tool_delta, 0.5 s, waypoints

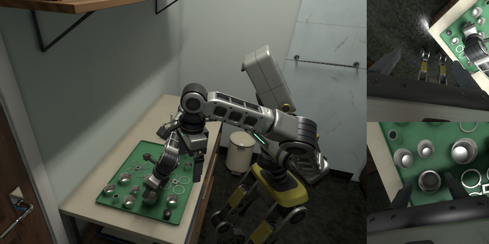R -106 787 740, -37 91 16, 40 0 92, 71. L 38 466 540, 0 100 0, -33 0 95, 110. Base. Camera 869, 2 52 86, 100 -5 0

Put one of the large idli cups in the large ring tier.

R484500536500500500500 L500500500 B500500500
